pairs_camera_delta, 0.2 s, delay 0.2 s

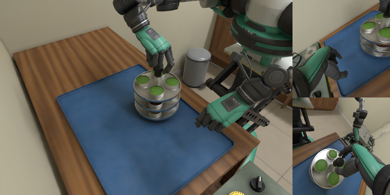R 41 -106 659, 2 72 70, 82 39 -42, 42, tips 15 18 124, 24 75 126, 6 75 125, -10 40 65, -22 39 59. L 192 73 607, -10 54 84, 89 -33 31, 31, tips 15 -15 124, 15 -79 125, 6 -43 74, -9 -40 66, -21 -39 60. Camera 1410, -1 -72 -69

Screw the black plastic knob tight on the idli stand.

R: position x=+0 y=+0 z=+0 rotation rx=+0.3 ry=+3.8 rz=+4.3 grip=-27 thumb thumb_x=-1 thumb_y=+5 thumb_z=+0 index index_x=+0 index_y=-10 index_z=-1 middle middle_x=+0 middle_y=-6 middle_z=+0 ring ring_x=+0 ring_y=-1 ring_z=+1 little little_x=+1 little_y=-1 little_z=+1 | L: position x=+0 y=+0 z=+0 grip=+1 thumb thumb_x=+0 thumb_y=+0 thumb_z=+0 index index_x=+0 index_y=+0 index_z=+0 middle middle_x=+0 middle_y=+0 middle_z=+0 ring ring_x=+0 ring_y=+0 ring_z=+0 little little_x=+0 little_y=+0 little_z=+0
